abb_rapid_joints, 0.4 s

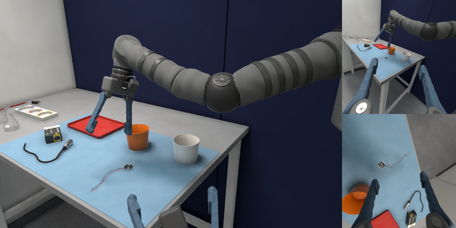R joints 69 -23 53 66 10 -133 60, 708 -199 134, 20 30 -93, 58 73 36, 124. L joints 1 31 1 115 -94 78 -84, 455 137 167, 27 -96 -7, -96 -27 2, 124. Camera 399 485 464, 15 -92 -36, -99 -16 -1
T_ROB_R: MoveAbsJ [69.4,-22.8,53.3,65.9,10.4,-132.6,59.8], vmax, fine, tool0;
T_ROB_R: g_MoveTo 124.0;
T_ROB_L: MoveAbsJ [1.0,31.2,0.8,115.2,-93.9,77.6,-83.6], vmax, fine, tool0;
T_ROB_L: g_MoveTo 124.0;

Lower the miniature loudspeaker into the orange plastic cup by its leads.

T_ROB_R: MoveAbsJ [68.2,-21.9,46.9,56.1,8.9,-129.1,54.6], vmax, fine, tool0;
